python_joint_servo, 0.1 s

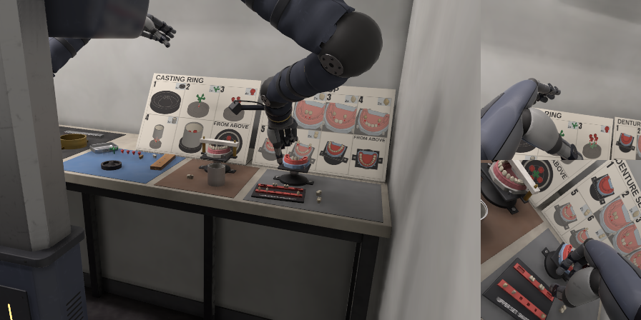R joints -19 58 -19 115 9 -43 40, 391 -359 99, 6 -18 -98, 99 17 3, 7, tips 15 31 124, 15 63 126, 7 43 74, -10 40 66, -21 39 59. L joints 17 13 -21 122 16 -56 60, 560 36 395, 39 -74 -55, -92 -26 -29, 96, tips 15 12 123, 21 -106 124, 4 -106 125, -13 -107 122, -28 -104 102. Torso joints 929. Base. Camera -594 -497 410, 92 23 -31, 25 -97 3
right.servo_j([-0.337, 1.017, -0.339, 2.005, 0.151, -0.750, 0.691])
right.gripper.move(0.007)
right.move_thumb(0.015, 0.031, 0.124)
right.move_index(0.015, 0.063, 0.126)
right.move_middle(0.007, 0.043, 0.074)
right.move_ring(-0.010, 0.040, 0.066)
right.move_little(-0.021, 0.039, 0.059)
left.servo_j([0.288, 0.221, -0.370, 2.124, 0.274, -0.984, 1.050])
left.gripper.move(0.096)
left.move_thumb(0.015, 0.012, 0.123)
left.move_index(0.021, -0.106, 0.124)
left.move_middle(0.004, -0.106, 0.125)
left.move_ring(-0.013, -0.107, 0.122)
left.move_little(-0.028, -0.104, 0.102)
torso.move(0.929)
base.move(0.000, 0.000, 0.000)

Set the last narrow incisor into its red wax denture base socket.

right.servo_j([-0.393, 0.849, -0.327, 2.005, -0.029, -0.869, 0.775])
right.move_thumb(0.015, 0.032, 0.124)
right.move_index(0.015, 0.062, 0.126)
right.move_middle(0.006, 0.044, 0.074)
right.move_little(-0.021, 0.039, 0.060)
left.servo_j([0.288, 0.221, -0.370, 2.123, 0.272, -0.984, 1.050])
